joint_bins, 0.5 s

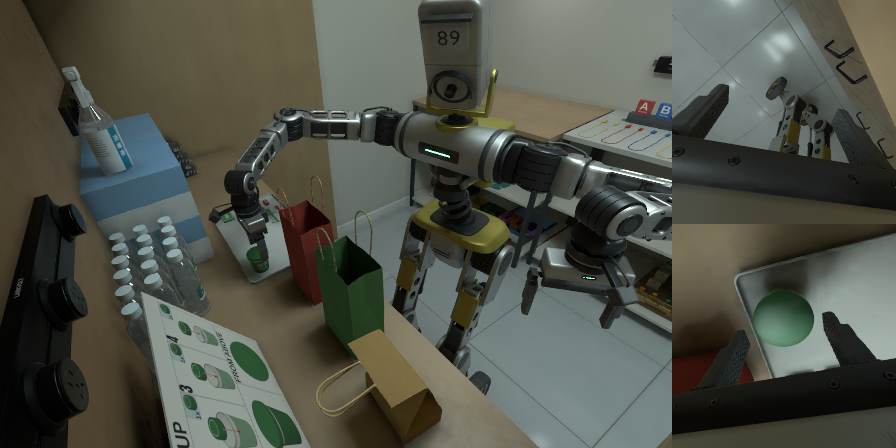R joints 101 46 -109 79 -80 80 -139, 521 -290 980, 0 0 -100, -16 -99 0, 78. L joints 105 95 -86 125 -80 106 -119, 291 395 1072, 0 0 -100, 50 -87 0, 110. Torso joints 446. Base. Camera 818 458 1574, -50 -64 -57, -74 66 -9

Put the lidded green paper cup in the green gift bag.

124 128 127 128 126 124 128 181 128 128 128 128 128 128 128 255 128 128 128 128
